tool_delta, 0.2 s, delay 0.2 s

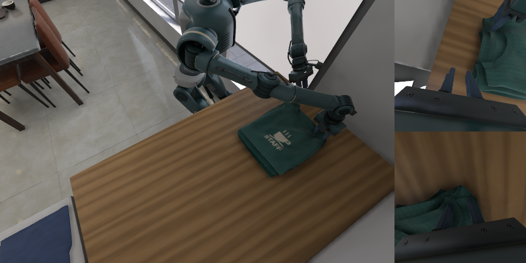R 535 804 439, 8 100 -5, 48 -8 -88, 34. L 497 755 664, 32 84 -44, -84 3 -55, 26. Base. Camera 849, -5 86 51, 100 6 0

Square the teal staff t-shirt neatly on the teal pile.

R499503502500509500505 L500500500
